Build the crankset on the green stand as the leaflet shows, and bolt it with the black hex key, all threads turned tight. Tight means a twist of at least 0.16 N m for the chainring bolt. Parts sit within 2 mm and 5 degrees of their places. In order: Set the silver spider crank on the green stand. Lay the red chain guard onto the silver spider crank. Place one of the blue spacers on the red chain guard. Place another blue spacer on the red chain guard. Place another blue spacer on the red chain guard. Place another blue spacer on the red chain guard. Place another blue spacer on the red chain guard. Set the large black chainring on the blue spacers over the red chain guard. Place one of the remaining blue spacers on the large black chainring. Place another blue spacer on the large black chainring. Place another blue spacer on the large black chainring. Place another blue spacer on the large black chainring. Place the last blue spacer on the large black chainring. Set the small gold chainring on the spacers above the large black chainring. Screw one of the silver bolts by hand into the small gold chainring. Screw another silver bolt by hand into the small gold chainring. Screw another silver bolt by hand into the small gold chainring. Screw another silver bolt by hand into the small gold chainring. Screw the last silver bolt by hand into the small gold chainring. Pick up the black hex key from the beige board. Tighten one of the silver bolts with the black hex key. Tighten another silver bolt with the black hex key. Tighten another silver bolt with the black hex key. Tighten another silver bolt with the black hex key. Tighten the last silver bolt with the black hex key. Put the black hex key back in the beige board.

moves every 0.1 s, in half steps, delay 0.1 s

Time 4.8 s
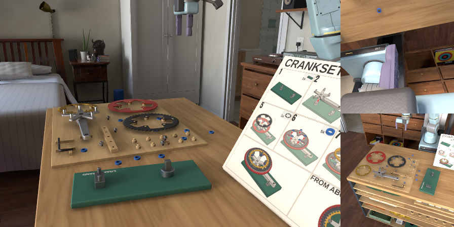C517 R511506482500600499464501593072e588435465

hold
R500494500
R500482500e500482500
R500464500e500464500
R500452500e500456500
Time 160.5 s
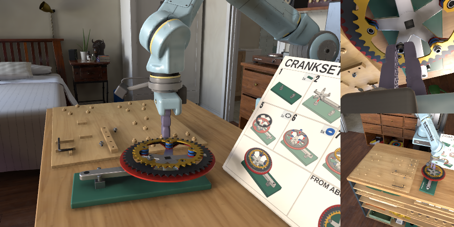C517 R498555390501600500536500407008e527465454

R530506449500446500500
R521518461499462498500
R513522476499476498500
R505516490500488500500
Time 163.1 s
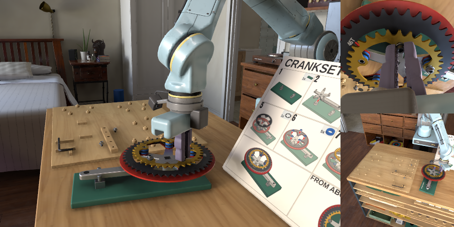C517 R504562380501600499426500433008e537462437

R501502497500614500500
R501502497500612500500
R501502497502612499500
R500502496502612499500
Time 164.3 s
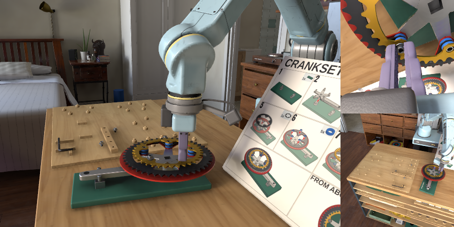C517 R502562379499600501524500597008e555461418

R497502502502612499500
R498502504500614500500
R499502503500614500500
R499502503500612500500
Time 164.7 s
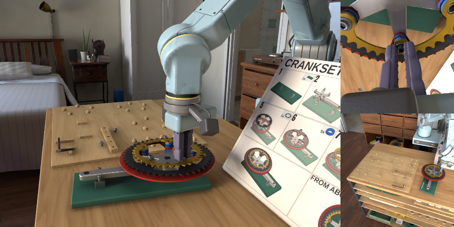C517 R502562379500600501589499546008e560464411

R500502504500614500500
R500502504500610500500
R502502503500598500500
R501502502500576500500e515510486
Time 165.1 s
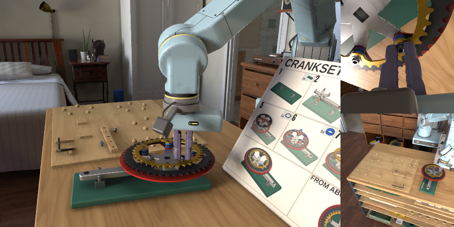C517 R502562380501600501595499467008e566467405

R501502502500546500500
hold
R500502500500502500500
hold
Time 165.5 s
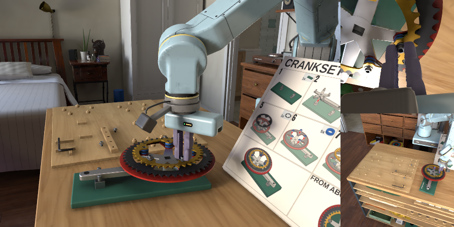C517 R502562380501600501586499449008e567468404

R500500500500500500509
hold
hold
hold
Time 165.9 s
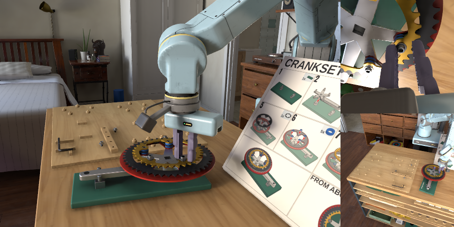C517 R502562380501600501586499448017e567468404

hold
R500500500
R497496502
R497486502
R497474502
R491472512500486500500
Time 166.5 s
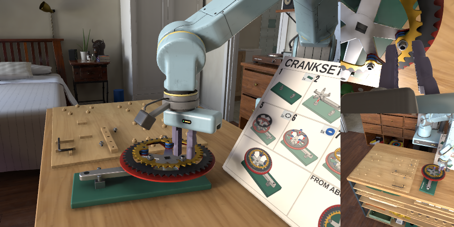C517 R501558381501600501586499450017e567467405

R479478534500466500500
R464492560500444500500
R454502578500424500500
R447512589500414500500
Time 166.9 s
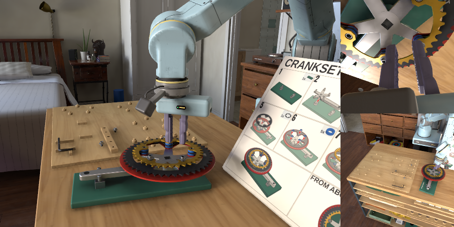C517 R495557392501600501599499485017e560461413

R445514590500410500500
R446516592500410500500
R445514590500410500500
R445516590500410500500
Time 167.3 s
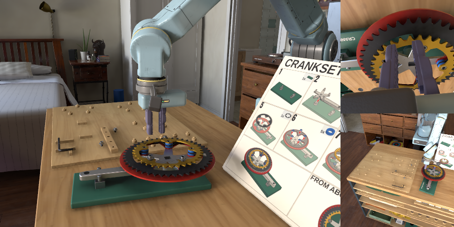C517 R482560414500600501582499558017e546459429

R446516592500410500500
R447516589501412502500
R445516590501410502500
R445516590500410500500
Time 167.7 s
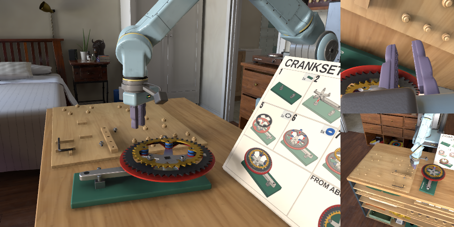C517 R472563431499600501536500593017e533460446

R447516589500412500500
R450514583500418500500
R456516577500424500500
R463516565501436502500
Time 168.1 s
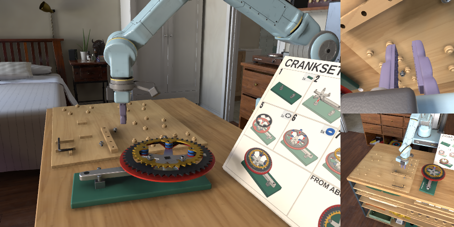C517 R460567451500600500469500595017e524465464

R468516555501446502500
R474518542500458500500
R481522530500470500500
R490518518500482500500
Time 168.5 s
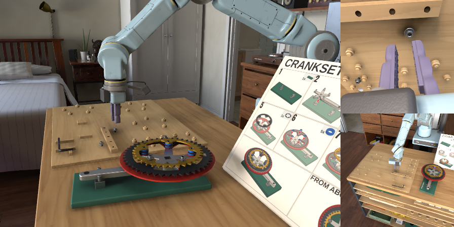C517 R456571459500600500445500584017e520471473

hold
hold
hold
hold
R500486500
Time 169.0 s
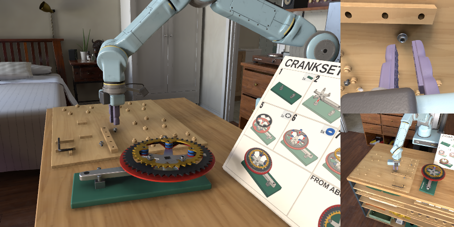C517 R455572460500600500443500582017e519472473

R500478500
R499496498
R496522498
R496524498
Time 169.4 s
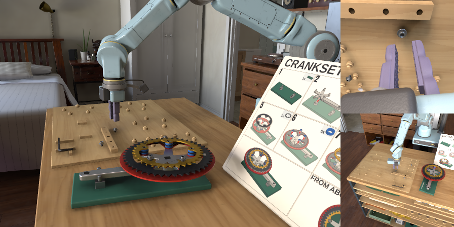C517 R455570460499600500443500582017e519472473

hold
hold
hold
hold
hold
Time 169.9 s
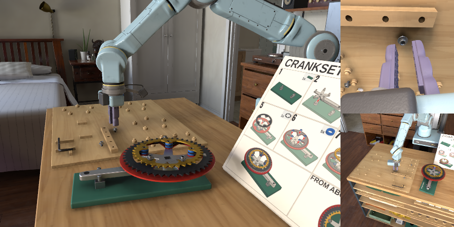C517 R455572460500600500443500582017e519472473

R500486500
R500478500
R503492501
R504514502500498500500
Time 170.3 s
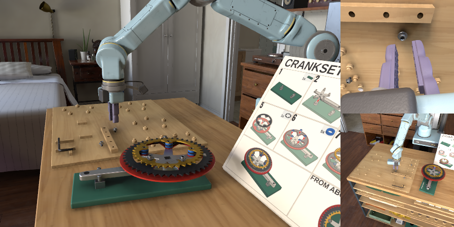C517 R455570460499600500443500582017e520471473

R503516501
hold
R500500500
hold
hold
